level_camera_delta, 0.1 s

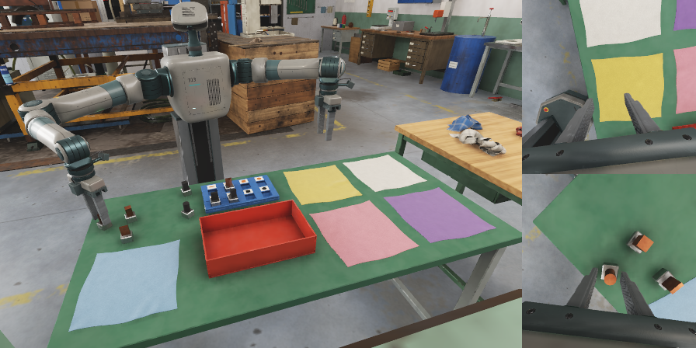R -558 612 767, 1 100 0, 84 -1 -54, 47. L 246 465 1096, 0 100 0, 27 0 -96, 63. Base. Camera 653, -1 51 86, 100 3 0

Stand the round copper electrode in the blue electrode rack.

R500503500500500500501 L500500500 B500500500
